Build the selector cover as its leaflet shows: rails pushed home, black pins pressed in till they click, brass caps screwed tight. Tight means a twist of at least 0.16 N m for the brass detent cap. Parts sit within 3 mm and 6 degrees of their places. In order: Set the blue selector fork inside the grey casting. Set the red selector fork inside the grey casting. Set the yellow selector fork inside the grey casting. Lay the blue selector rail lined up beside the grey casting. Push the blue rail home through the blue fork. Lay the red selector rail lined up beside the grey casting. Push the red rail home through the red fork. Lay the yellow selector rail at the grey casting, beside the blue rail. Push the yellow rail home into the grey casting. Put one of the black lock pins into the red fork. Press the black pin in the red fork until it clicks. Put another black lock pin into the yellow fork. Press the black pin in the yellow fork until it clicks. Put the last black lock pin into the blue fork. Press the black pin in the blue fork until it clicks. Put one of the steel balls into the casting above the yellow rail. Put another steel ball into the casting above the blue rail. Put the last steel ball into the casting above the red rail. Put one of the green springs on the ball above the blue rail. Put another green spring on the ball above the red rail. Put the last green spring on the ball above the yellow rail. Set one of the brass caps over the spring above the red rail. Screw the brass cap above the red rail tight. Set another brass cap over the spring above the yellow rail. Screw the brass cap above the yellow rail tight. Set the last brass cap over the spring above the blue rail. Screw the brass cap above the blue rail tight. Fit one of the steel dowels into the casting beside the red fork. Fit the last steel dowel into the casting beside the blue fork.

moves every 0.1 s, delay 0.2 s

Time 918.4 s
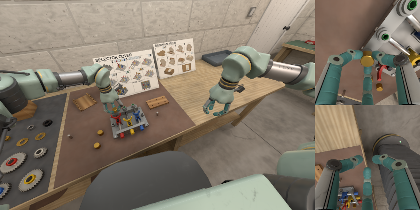C547 R565599333500600500473500404024t500480647i517510647m483510647e626545298 L435623356500600500600500495022t500519646i517490646m483491646e397545299 E488546

L498497499500525500500
L498497499501519500500i473520479m533511479
L498497499501514500500
L498497499501511500500i474523479m534508479
L498497499500510500500i475524479m535507479
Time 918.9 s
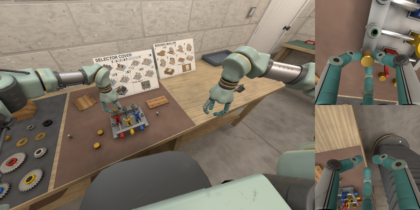C547 R565599333500600500473500404024t500480647i517510647m483510647e626545298 L435623356500600500592500460022t500519646i514487646m482494646e397545299 E488546

L498497500500510500500
L498497500500510500500i475526478m535506479
L498497500500510500500
L498497500501509500500
L499499499500498500500i476527478m535504479
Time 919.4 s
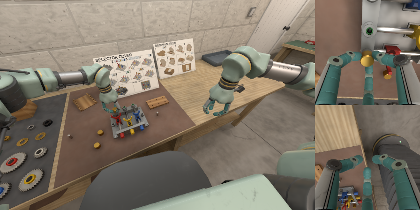C547 R565599333500600500473500404024t500480647i517510647m483510647e626545298 L435623356500600499585499448022t500519646i515487646m482494646e397544299 E488546

hold
hold
L500499499i476527478
Lm530511480
Lt500483492i481516487m512512491
